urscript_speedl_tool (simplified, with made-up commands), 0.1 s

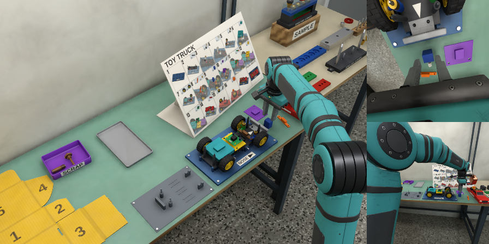R 327 1032 1105, 0 100 0, -64 0 76, 32. Camera 1098, -1 70 72, 100 1 0

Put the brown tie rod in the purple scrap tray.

speedl(in_tool([0.156, 0.004, -0.127, 0.00, 0.00, 0.00]), a=5)
rq_move(182)
